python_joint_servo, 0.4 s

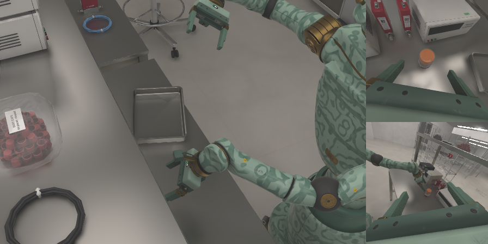R joints -16 73 54 114 -66 70 -93, 435 -363 392, 58 77 -24, 75 -40 52, 99. L joints 66 -9 -46 59 44 -73 35, 679 -101 127, 59 -38 -71, -53 -85 1, 110. Torso joints 288. Camera 941 597 1170, -28 -63 -73, -91 42 -1
right.servo_j([-0.282, 1.273, 0.943, 1.998, -1.151, 1.226, -1.615])
right.gripper.move(0.099)
left.servo_j([1.161, -0.166, -0.797, 1.021, 0.770, -1.279, 0.616])
left.gripper.move(0.110)
torso.move(0.288)

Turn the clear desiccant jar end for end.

right.servo_j([-0.244, 1.306, 1.036, 1.992, -1.153, 1.281, -1.549])
left.servo_j([1.201, -0.163, -0.763, 1.132, 0.806, -1.426, 0.685])
torso.move(0.256)
